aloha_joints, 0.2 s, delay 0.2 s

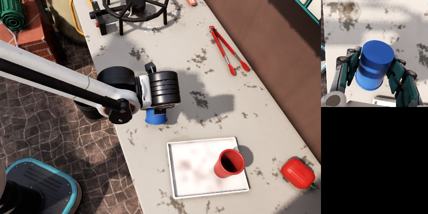R joints 58 52 136 24 89 -87, 492 -539 100, 35 20 -92, 49 -87 0, 64. Torso joints 210. Camera 132 -673 770, 46 15 -88, 40 -92 5
[1.006, 0.913, 2.382, 0.411, 1.547, -1.518, 0.53, 0.210]

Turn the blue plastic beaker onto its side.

[0.896, 0.909, 2.345, 0.105, 1.555, -1.463, 0.51, 0.210]
